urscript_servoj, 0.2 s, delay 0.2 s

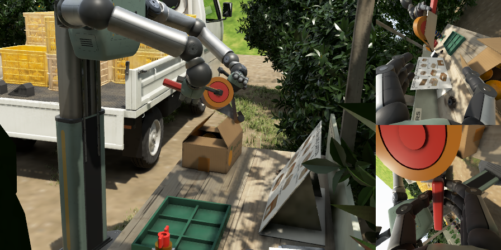R joints 96 42 -116 81 -48 72 -142, 491 -126 370, -50 76 -41, -1 -48 -88, 16, tips 0 -18 145, 23 18 147, 0 16 146, -23 15 146. L joints 41 73 -72 99 -10 47 82, 513 217 311, 25 -95 -19, -54 2 -84, 103, tips 0 61 145, 23 -60 146, 0 -59 147, -23 -60 146. Torso joints 867. Base. Camera 1165 -1459 683, -44 86 -28, 89 46 3
servoj([1.6744, 0.7297, -2.0283, 1.4179, -0.8449, 1.2623, -2.4843]) # right
rq_move(222) # right
set_thumb([0.000, -0.018, 0.145]) # right
set_index([0.023, 0.018, 0.147]) # right
set_middle([0.000, 0.016, 0.146]) # right
set_ring([-0.023, 0.015, 0.146]) # right
servoj([0.7202, 1.2821, -1.2503, 1.7246, -0.1671, 0.8141, 1.4310]) # left
rq_move(47) # left
set_thumb([0.000, 0.061, 0.145]) # left
set_index([0.023, -0.060, 0.146]) # left
set_middle([0.000, -0.059, 0.147]) # left
set_ring([-0.023, -0.060, 0.146]) # left
set_torso([0.867])
set_base([0.000, 0.000, 0.0000])

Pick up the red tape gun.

servoj([1.6731, 0.7317, -2.0248, 1.4193, -0.8404, 1.2605, -2.4873]) # right
rq_move(252) # right
set_thumb([0.000, 0.005, 0.134]) # right
set_index([0.023, -0.002, 0.138]) # right
set_middle([0.000, 0.004, 0.141]) # right
set_ring([-0.023, 0.003, 0.142]) # right
servoj([0.7201, 1.2808, -1.2506, 1.7212, -0.1670, 0.8169, 1.4309]) # left
rq_move(46) # left
set_base([-0.038, 0.115, -0.1103])
